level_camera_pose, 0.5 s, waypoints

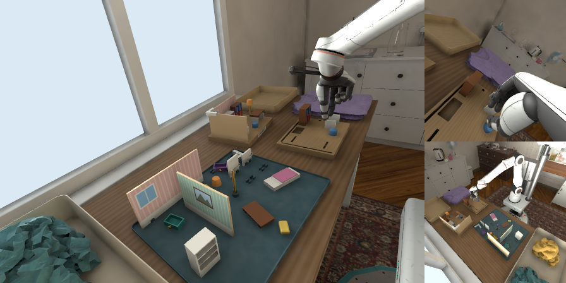R 401 376 820, 4 100 3, 58 -5 81, 16, tips 21 48 176, 34 85 178, 9 86 178, -14 57 93, -31 56 84. Base. Camera 486, -7 47 88, 99 14 0
R600594455504600503558495581016t500500500i500500500m500500500r500500500l500500500 B500500500

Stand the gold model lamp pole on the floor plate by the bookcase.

R570586433503600502539497592016t500499500l501499500
